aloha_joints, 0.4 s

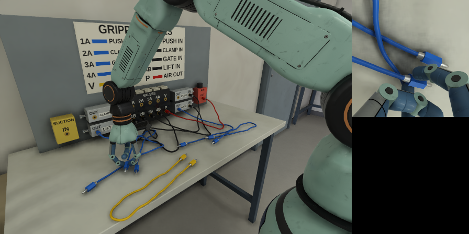R joints -18 45 91 2 40 -126, 489 181 23, -7 4 -100, -79 60 8, 22, tips 0 28 102, 13 4 143, -14 4 143. Torso joints 281. Base. Camera -42 385 413, 72 -58 -37, -63 -78 -1
[-0.311, 0.783, 1.591, 0.030, 0.694, -2.208, 0.15, 0.000, 0.028, 0.102, 0.013, 0.004, 0.143, -0.014, 0.004, 0.143, 0.281, 0.000, 0.000, 0.000]

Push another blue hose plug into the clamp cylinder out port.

[-0.312, 0.756, 1.596, 0.030, 0.715, -2.206, 0.04, 0.000, 0.029, 0.102, -0.002, 0.003, 0.135, 0.001, 0.002, 0.136, 0.281, 0.000, 0.000, 0.000]
